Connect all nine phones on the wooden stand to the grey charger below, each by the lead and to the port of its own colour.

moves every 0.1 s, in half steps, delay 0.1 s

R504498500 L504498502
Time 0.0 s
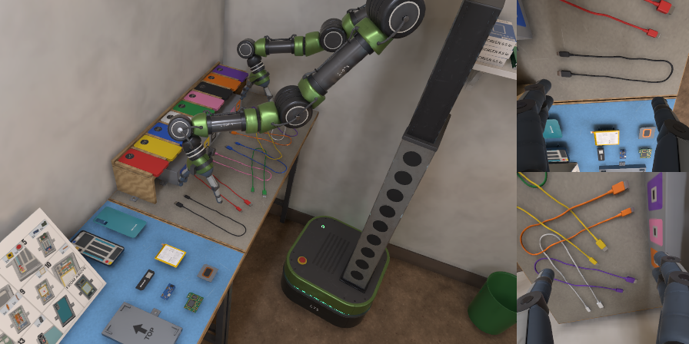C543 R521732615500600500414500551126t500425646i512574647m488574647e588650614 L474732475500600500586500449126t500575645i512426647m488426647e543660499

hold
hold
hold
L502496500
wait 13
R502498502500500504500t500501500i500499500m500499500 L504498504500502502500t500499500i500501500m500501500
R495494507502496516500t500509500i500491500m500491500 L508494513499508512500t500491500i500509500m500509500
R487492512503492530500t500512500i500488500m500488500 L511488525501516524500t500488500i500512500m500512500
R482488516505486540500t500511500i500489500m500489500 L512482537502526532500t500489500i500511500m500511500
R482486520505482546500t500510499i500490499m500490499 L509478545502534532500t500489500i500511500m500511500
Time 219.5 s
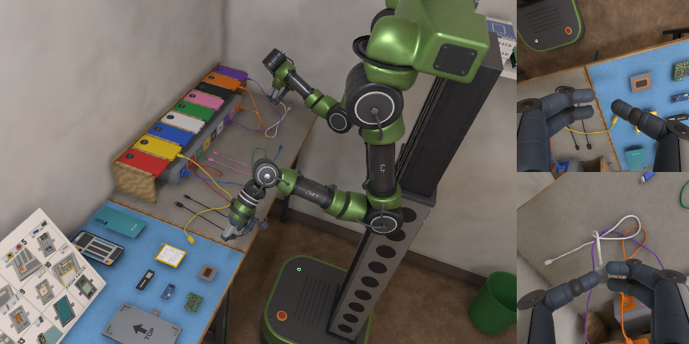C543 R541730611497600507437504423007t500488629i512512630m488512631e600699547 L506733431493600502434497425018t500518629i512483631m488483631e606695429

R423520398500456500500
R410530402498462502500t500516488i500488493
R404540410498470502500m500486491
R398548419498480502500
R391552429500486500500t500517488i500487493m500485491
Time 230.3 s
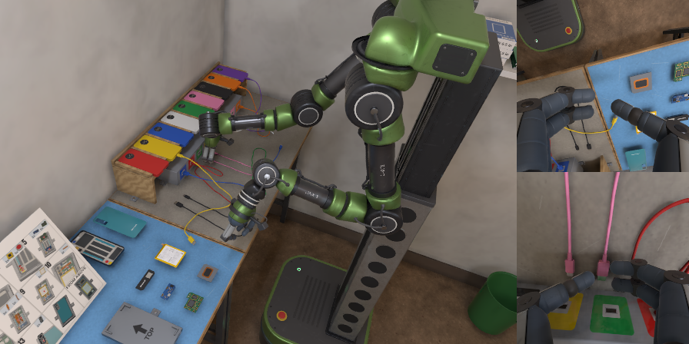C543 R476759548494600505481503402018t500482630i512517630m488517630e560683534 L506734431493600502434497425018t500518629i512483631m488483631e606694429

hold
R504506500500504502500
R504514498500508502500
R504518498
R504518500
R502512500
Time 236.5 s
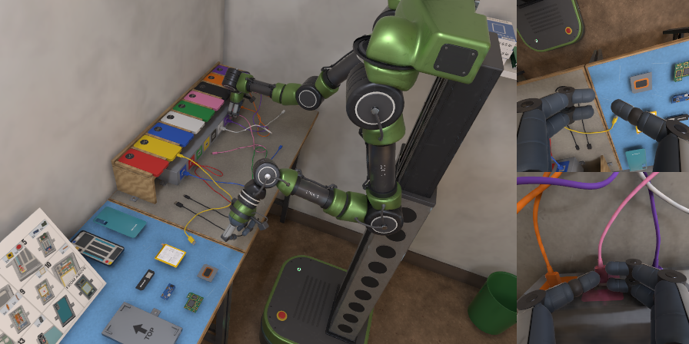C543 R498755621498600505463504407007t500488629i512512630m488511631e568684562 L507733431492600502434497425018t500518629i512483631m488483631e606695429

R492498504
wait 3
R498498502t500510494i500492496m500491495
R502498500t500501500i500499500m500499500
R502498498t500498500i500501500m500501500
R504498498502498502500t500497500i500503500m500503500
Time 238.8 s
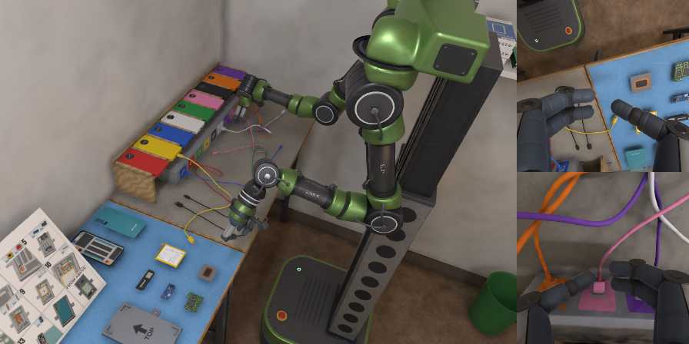C543 R502755618480597510477505403016t500483630i512515630m488516631e584694554 L506733431493600502434497425018t500518629i512483631m488483631e606695429

R494498498
R494498500
R492498500
R488498499500500498500
R486498501
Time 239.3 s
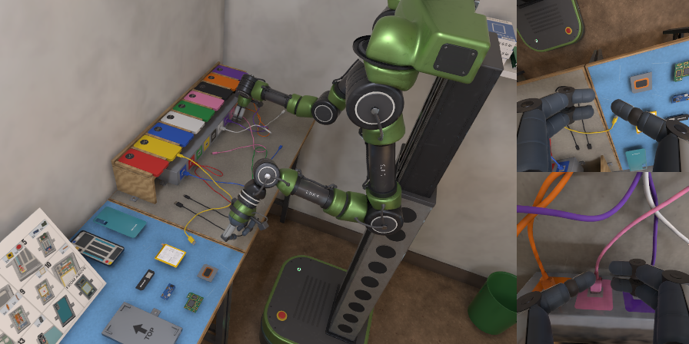C543 R501755617481598510476505403016t500483630i512515630m488516631e583693554 L507733431492600502434497425018t500518629i512483631m488483631e606695429

R482498501500500500500
R482496501
R480496501
R480496501
R478498503
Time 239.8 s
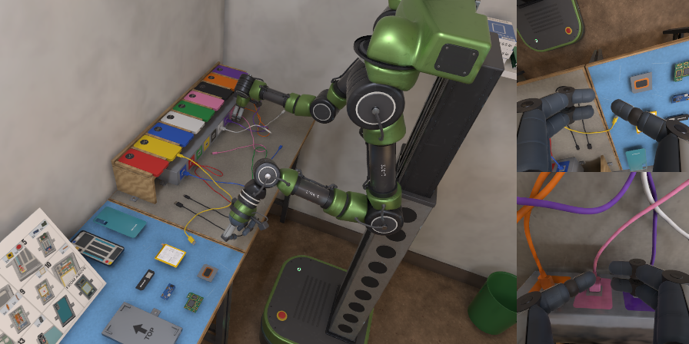C543 R500755618482598510475505403016t500483629i512515630m488516631e581692555 L507733431492600502434496425018t500518629i512483631m488483631e606695429

R478498503500498502500
hold
hold
hold
R492498502
R506494500t500495502i500505501m500504500
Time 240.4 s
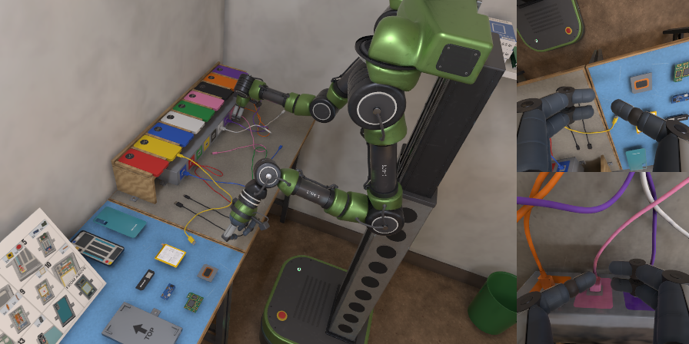C543 R500755618482598510474505403015t500483629i512515630m488516631e581692555 L507733431492600502434496425018t500518629i512483631m488483631e606695429

R512480499t500494502
R516464495500498498500t500494501i500504500
R515452475496506492500t500495501
R512450449495514486500t500499500
R496460420493516482500t500501499
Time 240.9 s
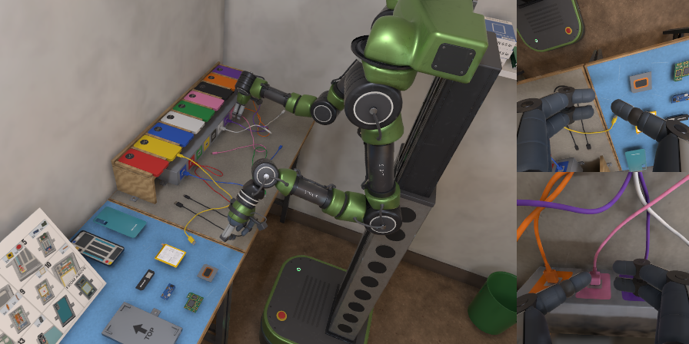C543 R501750615483598509474504404026t500477630i512520631m488520631e583694553 L506734431493600502434497425018t500518629i512483631m488483631e606695429

R479472397493512482500t500505499i500496500m500495500
R463484382495500486500t500506499i500495500
R458492376496490490500t500505500m500496500
R454496374498480494500t500505497i500496498m500496498
R454498374498474498500t500501500i500499500m500499500
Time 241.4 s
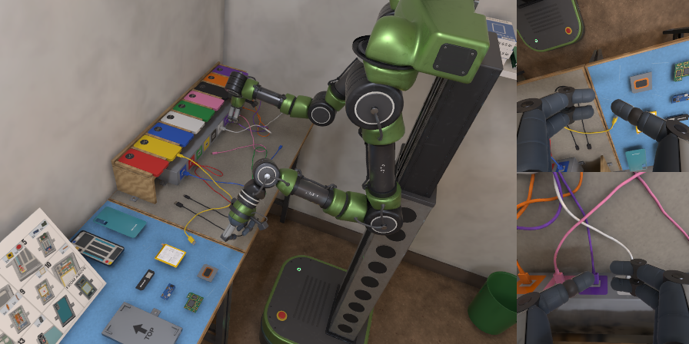C543 R496746594494600506472504404016t500483629i512516630m488515631e578692547 L506734431493600502434497425018t500518629i512483631m488483631e606695429

R450498376498468500500
R445500379498464500500m500501501
R439506383498462500500
R439514389498462500500
R452538414498468502500
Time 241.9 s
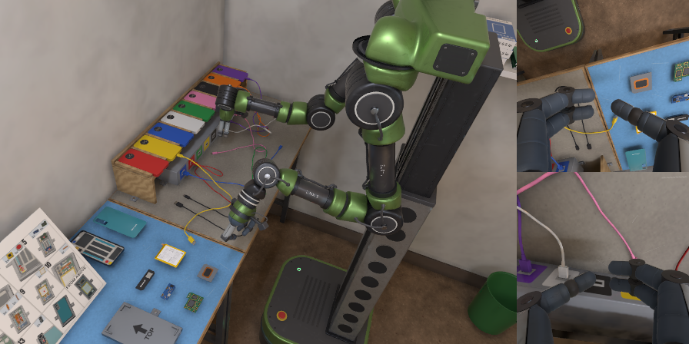C543 R485746569494600504495504400015t500483629i512515630m488515631e573691540 L506733431493600502434497425018t500518629i512483631m488483631e606695429

R471560443500478502500
R487570471
R497564488
R502542498
R502520500
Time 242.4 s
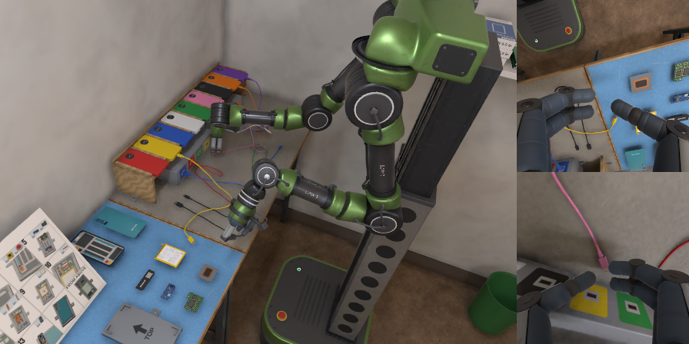C543 R480758559493600503507504400015t500483629i512515630m488515631e570689538 L506734431493600502434497425018t500518629i512483631m488483631e606694429

hold
hold
hold
R502508502498496500500t500499500i500502500m500502500
R502516502498494500500
R504520502i500501500
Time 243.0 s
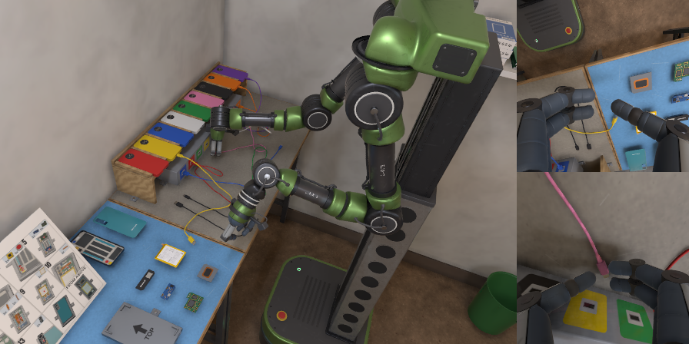C543 R479760559493600503508503400016t500483629i512516630m488516631e570689538 L506734431493600502434497425018t500518629i512483631m488483631e606694429

R502516500500496500500
R502510500
hold
hold
R502500500t500504500i500496500m500495500
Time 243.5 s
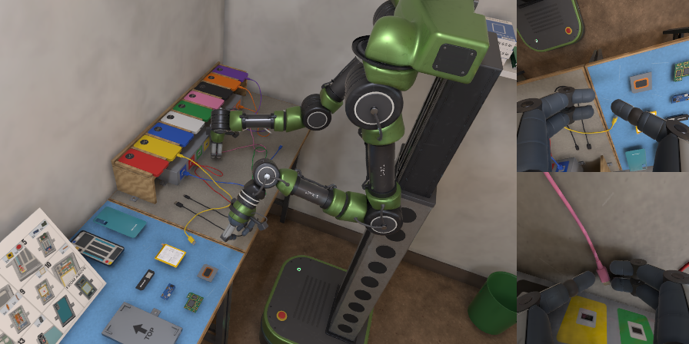C543 R480763559493600502510503401017t500482629i512516631m488517631e570689538 L506734431493600502434497425018t500518629i512483631m488483631e606694429

Rt500505500i500495500
Rt500505500i500495500m500495500
Rt500505500i500495500m500495500
Rt500499500i500495500m500500499
Rt500499500i500495500m500500499
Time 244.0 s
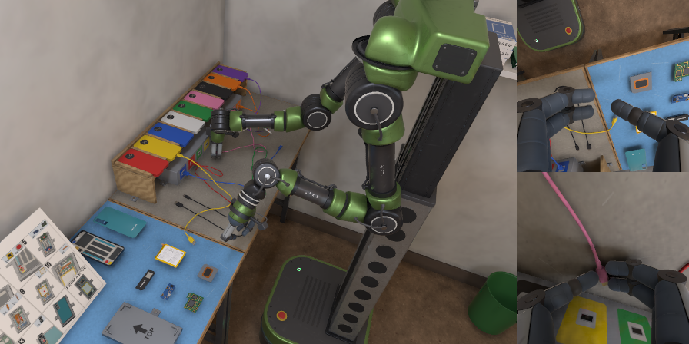C543 R480763559493600503511503401007t500487630i512510631m488512632e570689538 L506734431493600502434497425018t500518629i512483631m488483631e606694429

Ri500495500
Rt500505498i500498499m500496499
Rt500506497m500496499
Ri500499498
Rt500503499
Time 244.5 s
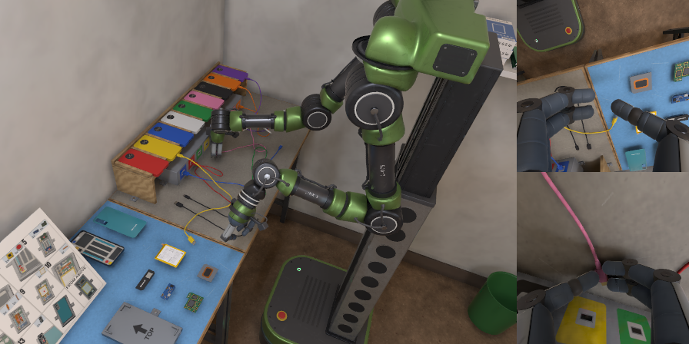C543 R480763559493600503510503401004t500489628i512509631m488511630e570689538 L506734431493600502434497425018t500518629i512483631m488483631e606694429

Rt500503499i500497498
Rm500497499
hold
Rt500504498i500496498m500496498
hold
Rt500505497i500495497m500495497
hold
Rt500506497i500494497m500494497
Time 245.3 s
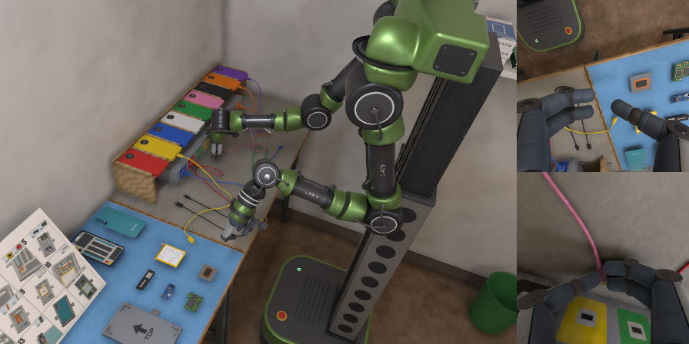C543 R480763559493600503511503401004t500489628i512509631m488510630e570689538 L506734431493600502434497425018t500518629i512483631m488483631e606695429

hold
Rt500507496i500493496
hold
Rt500508495i500492495m500495497
hold
Rt500509495i500491495m500494497
hold
Rt500510494i500490495m500493497
hold
Rt500511493i500489494m500492496
hold
Rt500513492i500489493
Ri500488493m500491495
hold
Rt500514490i500487492
hold
Rt500515490m500490494
R506490500500502500500
R510474500500504500500t500516489i500486491m500489494
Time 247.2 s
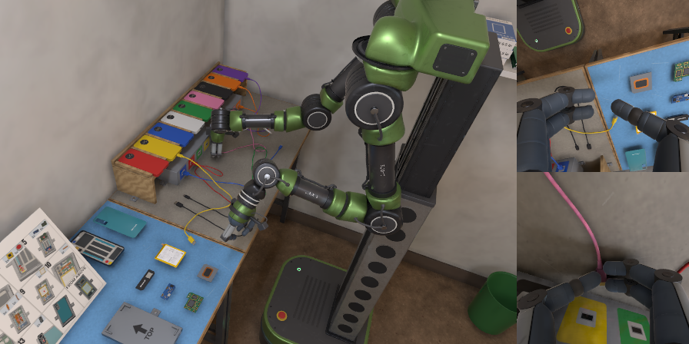C543 R480763559493600503510503401003t500489628i512509631m488509630e570689538 L506734431493600502434497425018t500518629i512483631m488483631e606695429

R522452509500512500500
R541432522500522500500t500516488i500485490m500488493
R558418541500530500500
R567410559500534500500t500517487i500484490
R569410575500536500500
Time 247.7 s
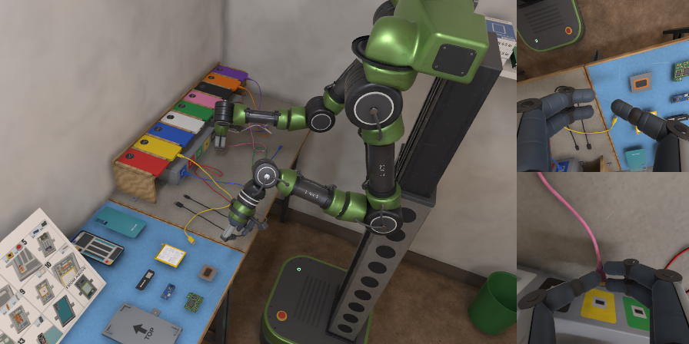C543 R486751563493600504498503400003t500489628i512509631m488509630e577693540 L506734431493600502434497425018t500518629i512483631m488483631e606694429

R566410585500536498500t500518486i500484489m500487492
R558414593500536498500
R549418600500536500500t500519485i500483488m500486491
R525434603500532500500
R489458600500524500500
